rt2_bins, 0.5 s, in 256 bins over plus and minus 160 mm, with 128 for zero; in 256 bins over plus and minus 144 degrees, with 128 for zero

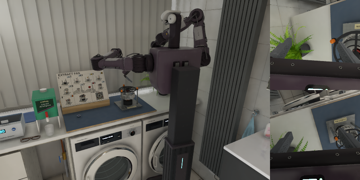R 376 -10 378, 0 0 -100, 0 100 0, 110. L 494 123 308, -11 -69 -72, 6 71 -70, 110. Base. Camera -973 553 739, 90 -26 -34, -28 -96 0

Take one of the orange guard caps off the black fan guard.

0 128 128 128 128 128 128 0 125 88 113 144 130 126 0 128 128 128
